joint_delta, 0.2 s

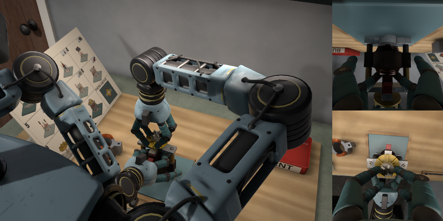R joints 108 31 -106 105 103 -81 159, 437 -82 188, 0 0 -100, 3 -100 0, 25, tips 19 -22 131, 19 20 131, -19 15 129, -19 -15 129. L joints 97 -14 -128 106 -149 91 -133, 442 -80 100, 89 -5 -45, 6 100 0, 112, tips 19 64 132, 19 -71 129, -19 -17 131, -19 17 131. Torso joints 754. Base. Camera -116 -324 780, 72 27 -64, 34 -94 -1

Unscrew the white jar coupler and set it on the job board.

R481518520500485484212484t500512496i500480492m500486494r500514494 L496500497495501493498500t500500500i500500500m500517493r500483494 B500500500
